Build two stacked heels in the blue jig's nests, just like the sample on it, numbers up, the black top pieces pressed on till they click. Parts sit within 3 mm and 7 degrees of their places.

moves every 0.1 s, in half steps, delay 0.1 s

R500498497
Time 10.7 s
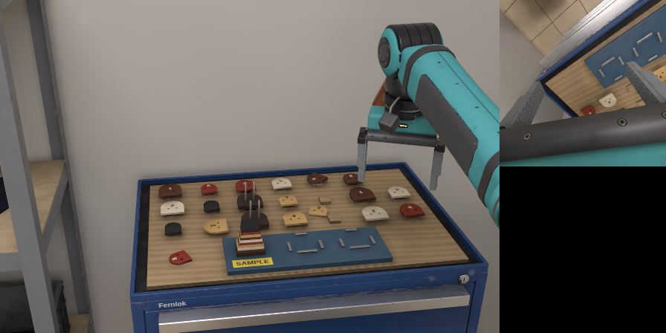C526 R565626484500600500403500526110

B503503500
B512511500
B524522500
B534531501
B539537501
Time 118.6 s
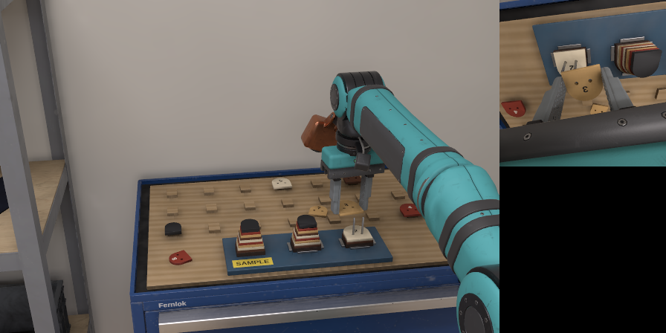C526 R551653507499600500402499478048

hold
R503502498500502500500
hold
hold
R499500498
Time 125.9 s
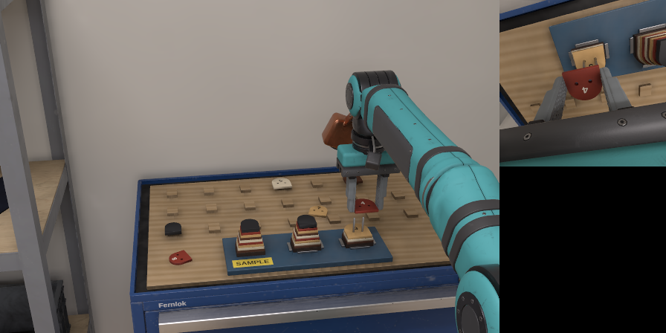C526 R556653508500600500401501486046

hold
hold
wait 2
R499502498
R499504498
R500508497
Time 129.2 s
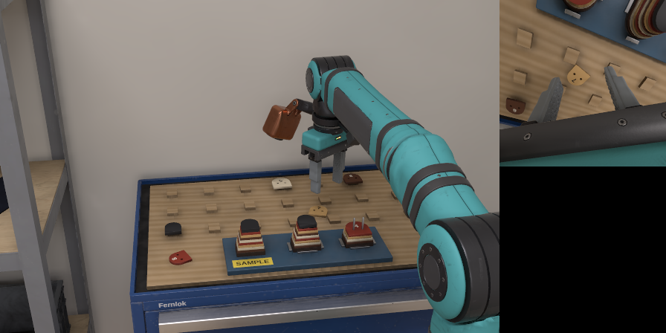C526 R539653534500600500431500428057

R426502632500408500500
R428518628501410502500
R435542621501416502500
R446554598501432502500
R463550567500452500500
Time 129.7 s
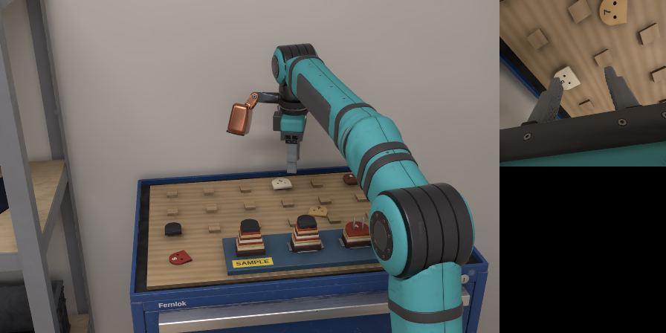C526 R522657565500600500496500400057

R480532537500472500500
R494514515
hold
hold
hold
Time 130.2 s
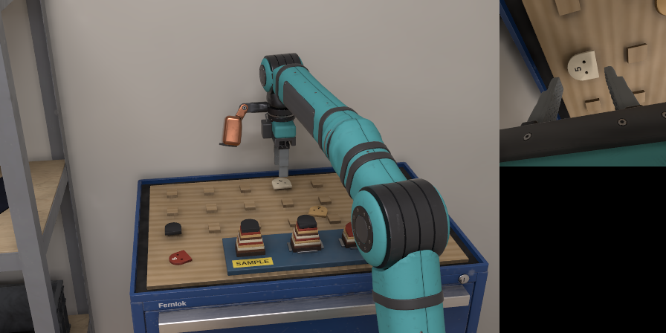C526 R518663572500600500514500401057

R502522499
R502542499
R502550499500498500500
R500540497
R502524496
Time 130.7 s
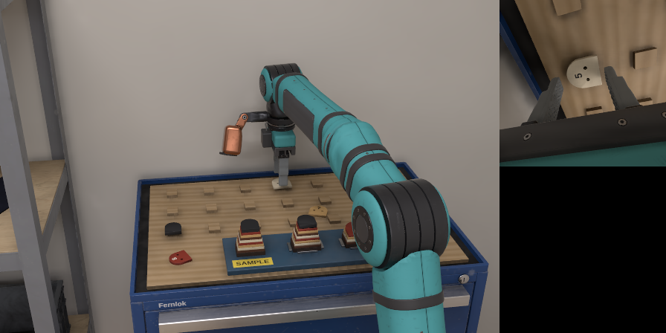C526 R518670572500600500514500401057

R500510497501500502460
R502500499501500502460
R502498499500500500460
R502498496500500500490
R502494496500500500490
R502480496500500500490
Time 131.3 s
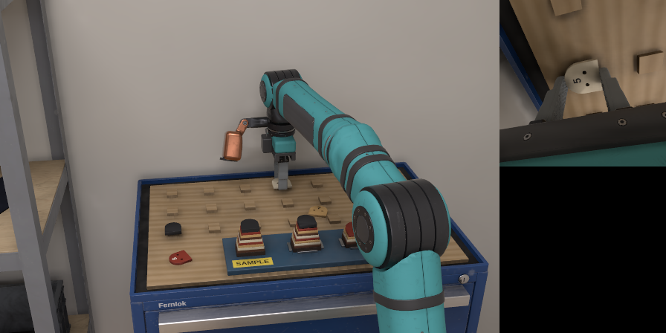C526 R518672572500600500514500401044

R504458492
R516426471
R529400446
R549404411
R564428388
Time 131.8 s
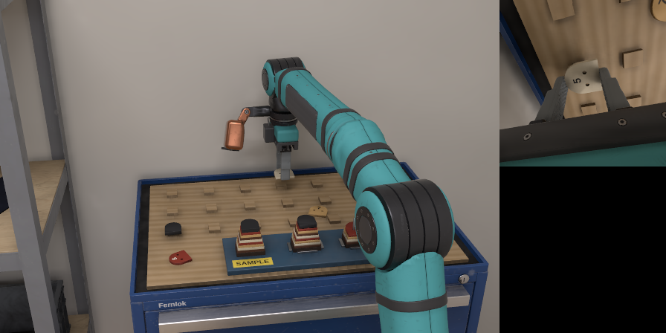C526 R520662568500600500514500401044

R572460372
R575482367
R576494364
R576496364
R574496362
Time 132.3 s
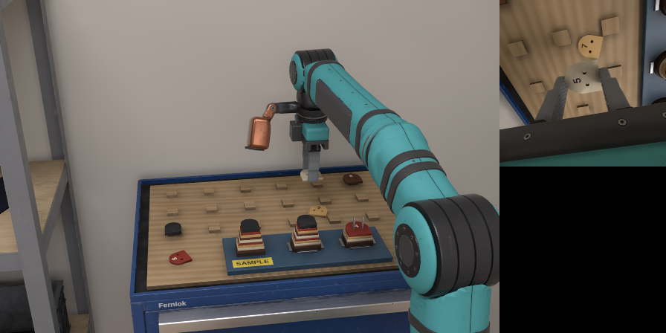C526 R535653543500600501514501401044

R574498365
R572498372
R564500385
R548506414
R529514446
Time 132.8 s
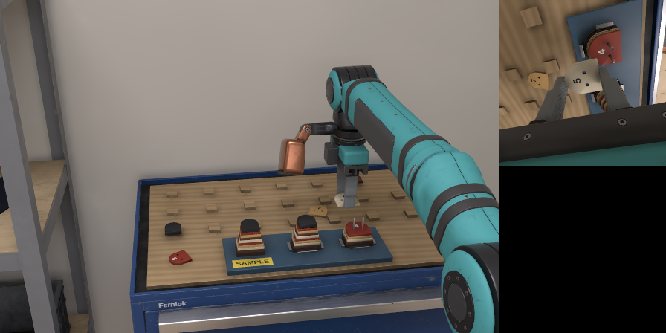C526 R550653515500600501514501401044

R515512474
hold
hold
hold
hold
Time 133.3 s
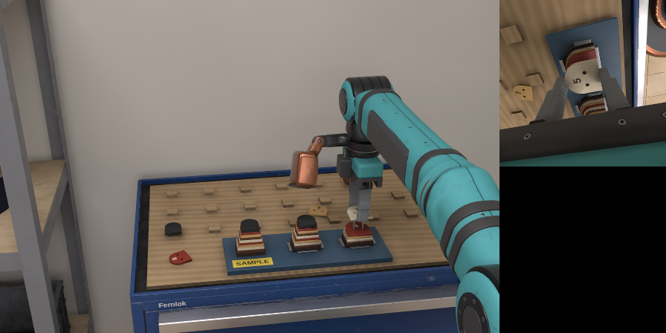C526 R554655508500600500514500401044

R499500496
R498504497
R498508497
R499510496
R500514497
R500516497
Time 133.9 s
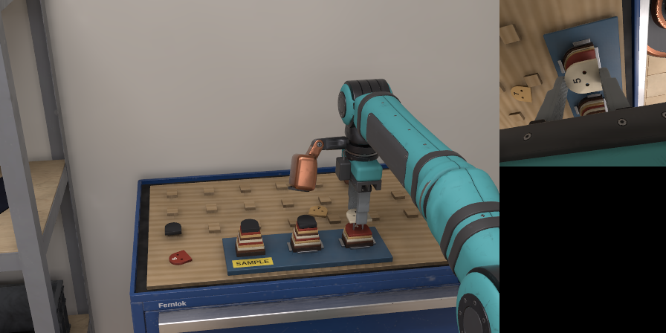C526 R554657508500600500514500401044

R500524497
R500528497
R500526497
R500518497
hold
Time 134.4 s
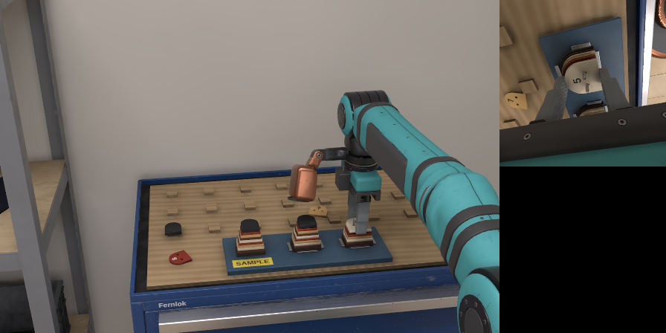C526 R554663508500600500514500401044

hold
hold
R500498500501502502512
hold
R500498497500500500500
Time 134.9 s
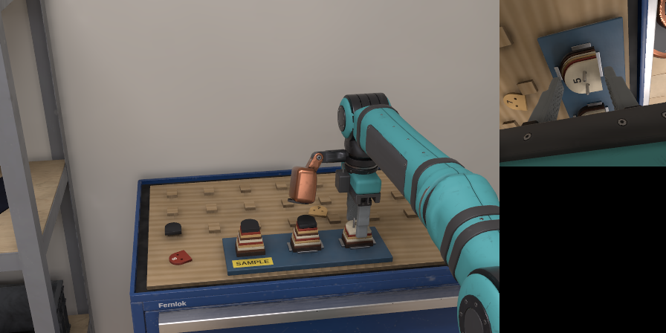C526 R554663508500600500514500401056

R500498497
R500496497
R500482497
R502466499
R501448502
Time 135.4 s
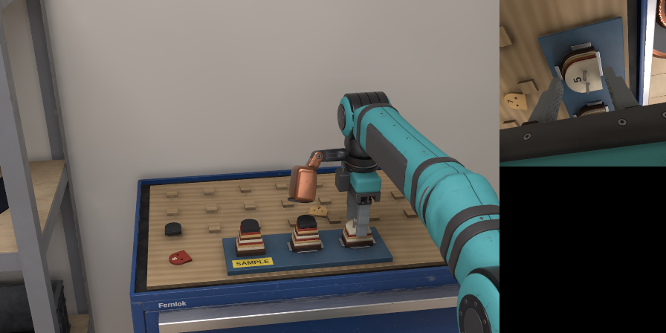C526 R554662508500600500514500401056

R503440510
R506452538
R509472568
R511490604
R513498628
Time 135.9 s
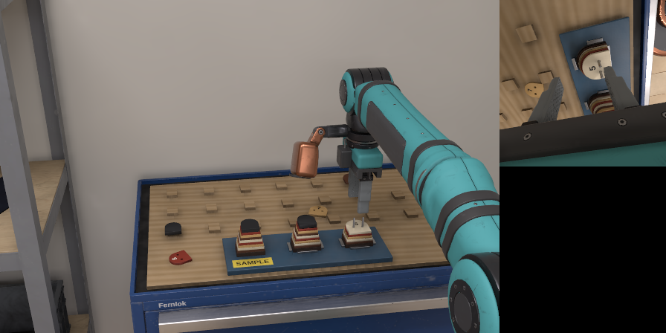C526 R555653516500600500514500401056

R517498640
R519498643
R516498642
R516498642
R518500644
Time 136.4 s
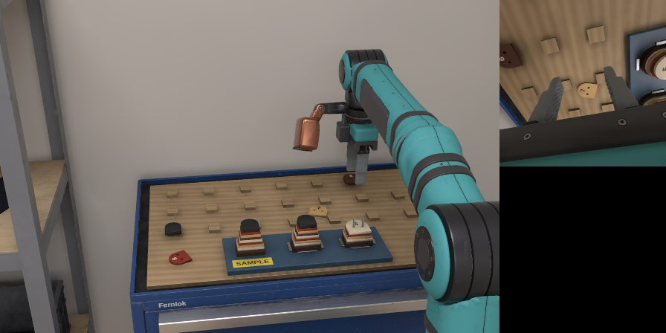C526 R558653546500600499514499401056

R518504641
R516524628
R514542609
R511552574
R507548542
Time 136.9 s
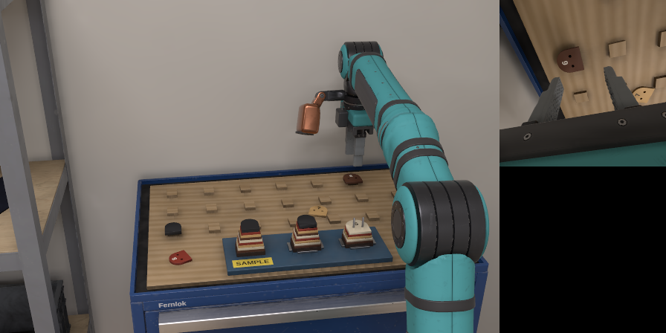C526 R561658574500600499514499401056

R504530515
R502514503
hold
hold
hold
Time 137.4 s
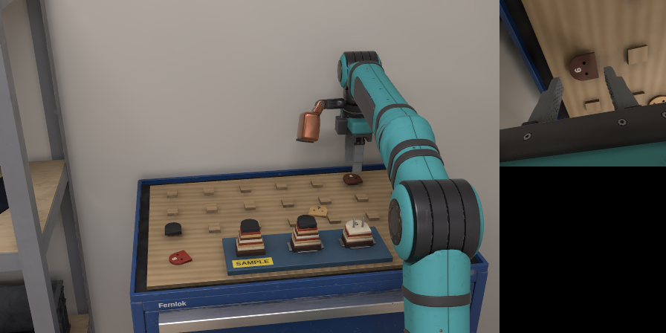C526 R561663578500600500514500401056

R500520497
R499540496
R500548497
R500540497
R500522497
R502510496501500502460
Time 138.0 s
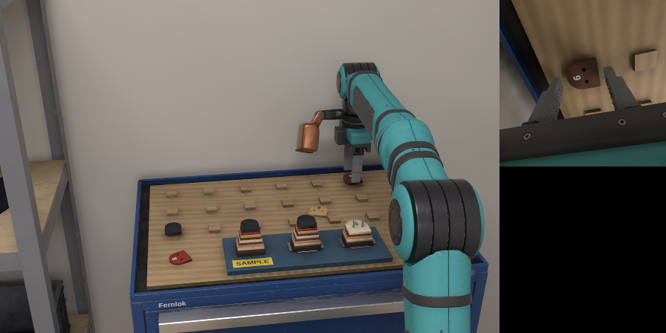C526 R561670578500600500514500401056

R502502496501500502460
R503498498500500500460
R502498499500500500490
R502494499500500500490
R500482497500500500490
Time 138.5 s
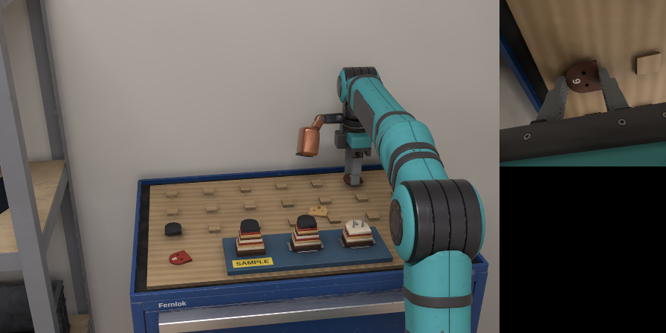C526 R561672577500600500514500401042

R501460492
R498428471
R495404444
R492406406
R488424377
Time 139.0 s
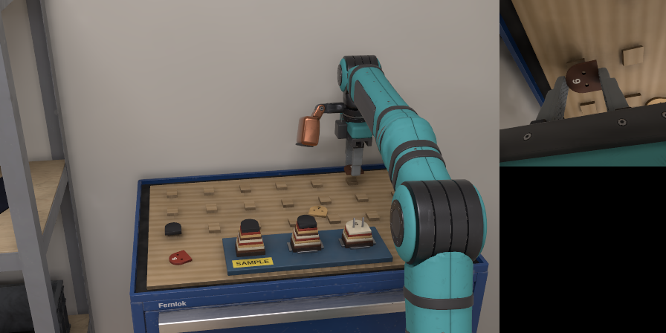C526 R561663574500600500514500401042

R488456360
R487478352
R486492351
R485496349
R485498349
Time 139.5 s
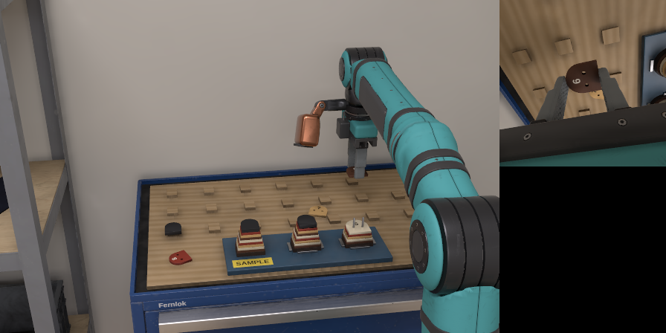C526 R558653546500600501514501401042

R486498351
R488498360
R488498374
R492506406
R495514439
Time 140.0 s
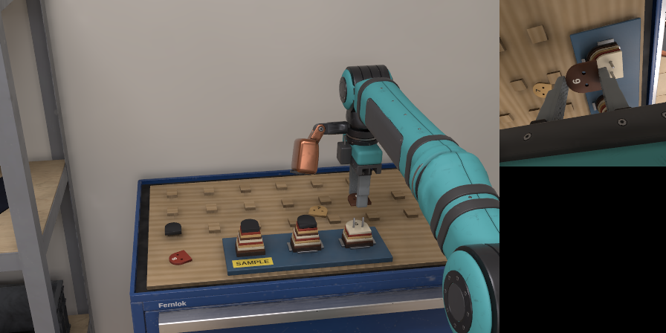C526 R555653515500600501514501401042

hold
R499506488
hold
hold
R500498497
hold
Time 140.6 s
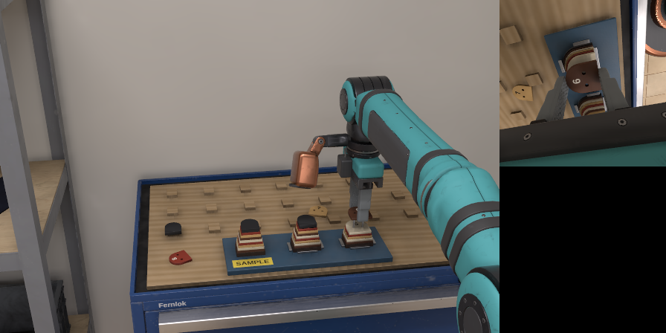C526 R554655508500600500514500401042

R500500497
R499502498
R499506498
R499508498
R500514497
R500524497
R500528497
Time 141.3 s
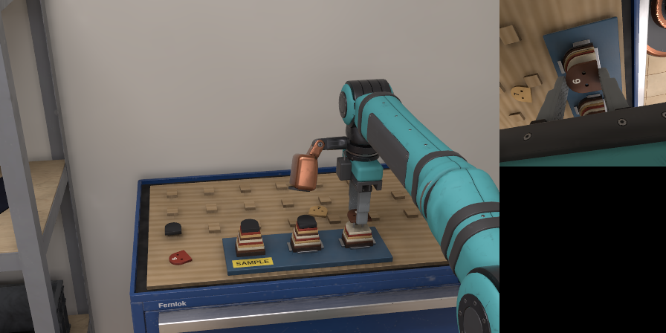C526 R554657508500600500514500401042

R502524499503500500500
R500514497
R500506497
R500500497500500500500
hold
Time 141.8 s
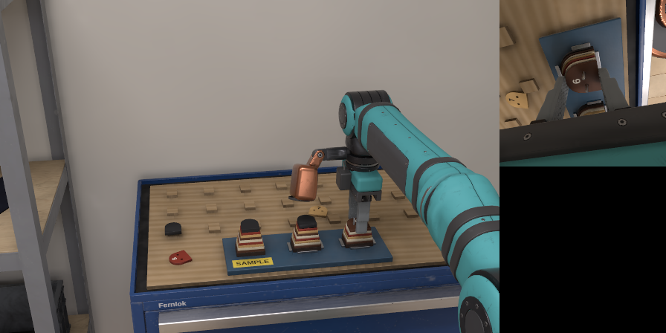C526 R554662508500600501514501401042

hold
R502498499500500500511
hold
hold
hold
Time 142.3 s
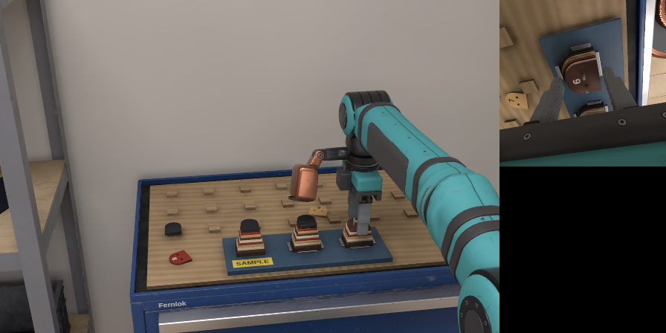C526 R554662508500600501514501401053

R499494498500502500500
R499480498500514500500
R499464498500532500500
R496452508500560500500
R490450520500588500500
R481464544500608500500
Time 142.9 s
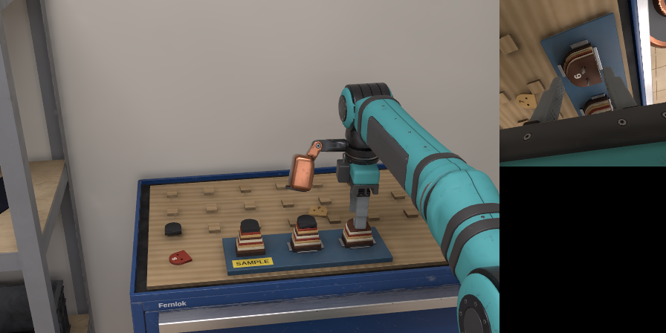C526 R554657508500600500497500400053

R471480564500616500492
R463494580500620500500
R460498587501622502500
R459502588501622502500
R459508588501622502500
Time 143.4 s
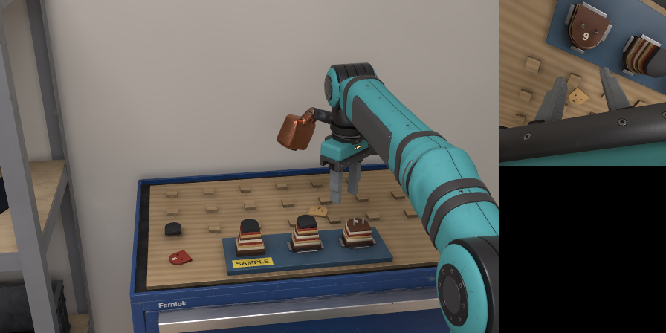C526 R548653522500600500424500436045

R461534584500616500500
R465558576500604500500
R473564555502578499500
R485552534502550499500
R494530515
